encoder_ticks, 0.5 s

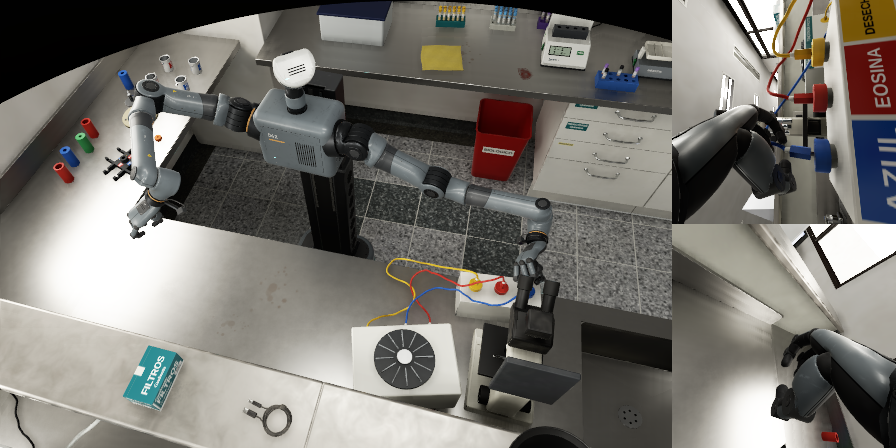R joints 115 86 -105 104 -109 86 -114, 555 -334 295, -10 -28 -95, 84 -54 7, 15, tips 17 24 108, 26 68 109, 6 44 75, -13 40 67. L joints -1 62 78 38 97 -83 -133, 321 862 184, 77 49 -41, -64 63 -44, 13, tips 17 -26 107, 26 -67 109, 6 -44 75, -13 -41 66. Torso joints 742. Base. Camera 1135 611 1520, -52 -25 -82, -34 94 -7
3362,3024,857,3231,811,3024,747,15,17,24,108,26,68,109,6,44,75,-13,40,67,2038,2754,2938,2481,3147,1108,531,13,17,-26,107,26,-67,109,6,-44,75,-13,-41,66,742,0,0,2048

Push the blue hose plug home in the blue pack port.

3362,3025,857,3232,811,3024,747,15,17,24,107,26,68,109,6,44,74,-13,40,66,2039,2743,2935,2500,3146,1113,538,6,17,-31,107,26,-62,109,6,-44,74,-13,-41,67,742,0,0,2048
